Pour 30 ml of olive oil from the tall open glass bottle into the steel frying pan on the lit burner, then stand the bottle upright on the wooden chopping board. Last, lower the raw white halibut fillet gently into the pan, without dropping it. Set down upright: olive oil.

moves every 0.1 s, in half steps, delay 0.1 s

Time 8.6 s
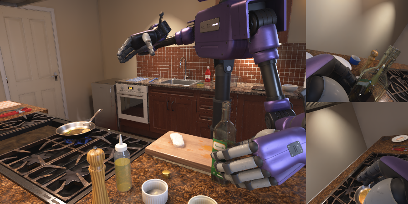C515 R475508573490558419401504515168t526481716i537682718m507683719r478684713l451681680e485499736 L557584413440548564573500569055t526458717i536377719m507376719r478380713l452378691e659593496

L449442569496502500500e461512522
L428464566492502499500e455510521
L415482562490502498500e450510519
L410490558488502497500e472506509
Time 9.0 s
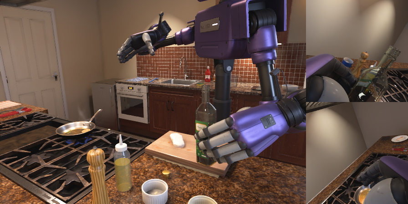C515 R475508573490558419401504515168t526481716i537682718m507683719r478684713l451681680e485499736 L542576427441555559572501570055t526458717i536377719m507376719r478380713l452378691e654595503

L409492555487500499500e517496486
L411492556486498498500e547486464
L413494557486496498500e526488468
L412494559485494500500e473502492
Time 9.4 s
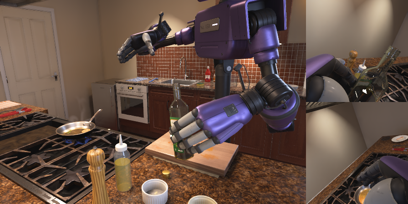C515 R475508573490558419401504515168t526481716i537682718m507683719r478684713l451681680e485499736 L521577438446564554572504569055t526458717i536377719m507376719r478380713l452378691e662593497

L410494558485494500500
L407494559485494500500e439508494
L408492557486496498500e445500475
L413494557486498498500e429502483
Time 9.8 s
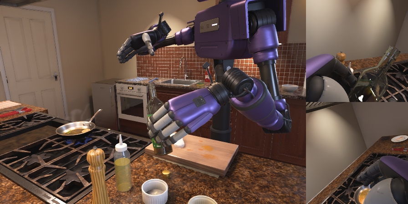C515 R475508573490558419401504515168t526481716i537682718m507683719r478684713l451681680e485499736 L500578450448573545571508570055t526458717i536377719m507376719r478380713l452378691e653594495

L411492556485498500500
L407494559484498497500
L405492560484496497500
L407490559486498498500e410492481
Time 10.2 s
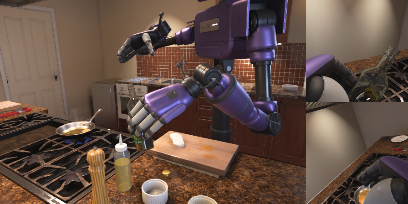C515 R475508573490558419401504515168t526481716i537682718m507683719r478684713l451681680e485499736 L480578462451580535570512571055t526458717i536377719m507376719r478380713l452378691e636595496

L408492557486498498500e412486476
L409494555484498497500e399488500
L407494561486500498500e393488513
L407494561486500498500e399476485
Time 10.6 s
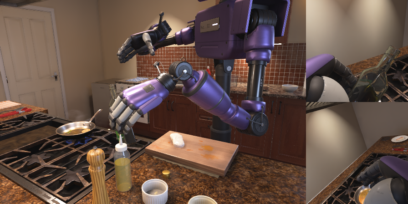C515 R475508573490558419401503515168t526481716i537682718m507683719r478684713l451681680e485499736 L459578473455586524569516571055t526458717i536377719m507376719r478380713l452378691e618592494

L407494559486500498500e399472485
L409494555486498496500r501505499e393470504
L407494559486500496500e395462490
L404492562486500498500e397456486
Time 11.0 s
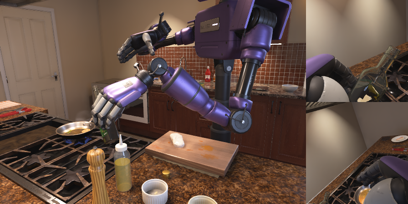C515 R475508573490558419401503515168t526481716i537682718m507683719r478684713l451681680e485499736 L438579485459590514569520570055t526458717i537377719m507377719r478381713l452378691e597586492

L406494558484500497500e394446483
L407496559485500495500e391442494
L414500555481500494500e391436493
L425510554474502488500e395434499
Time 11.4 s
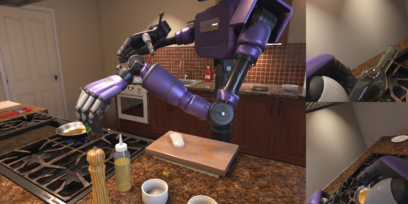C515 R475508573490558419401503515168t526481716i537682718m507683719r478684713l451681680e485499736 L418581496466594501569524569055t527458717i537377719m507377719r478381713l452378691e575575490

L444518541471502487500e409434498
L469524525471502487500e429444501
L486526511471502487500t500467491i500518496r500505499e447458511
L497528507472504485500
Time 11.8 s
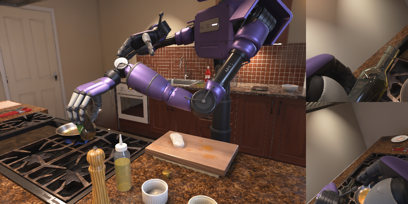C515 R475508573490558419401504515168t526481716i537682718m507683719r478684713l451681680e485499736 L410587501479595478572531563055t527459717i537377719m507377719r478381713l452378691e560564491

L499524506475504487500
L499520506481504489500
L500512504486502492500
L504508502488502492500
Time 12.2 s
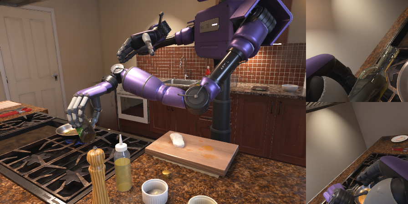C515 R475508573490558419401504515168t526481716i537682718m507683719r478684713l451681680e485499736 L409593501488592462575533557055t527459717i537377719m507377719r478382713l452378691e555561495

L504508502488502492500
L504508502487502494500
L503506503489502495500
L504506502492500494500
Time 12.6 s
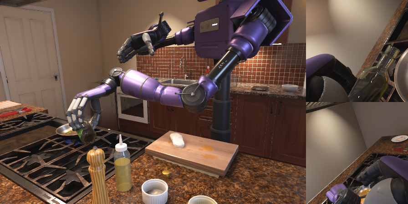C515 R475508573490558419401504515168t526481716i537682718m507683719r478684713l451681680e485499736 L410596501493589454578534553055t527459717i537377719m507377719r478382713l452378691e553560497

L502500501494500495500
L504496502
hold
hold
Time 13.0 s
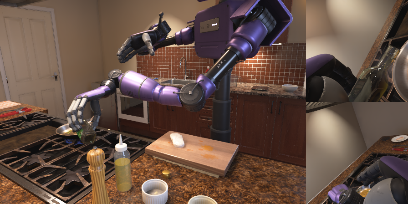C515 R475508573490558419401504515168t526481716i537682718m507683719r478684713l451681680e485499736 L410597501495587451579533552055t527459717i537377719m507377719r478382713l452378691e552559499

hold
hold
hold
hold
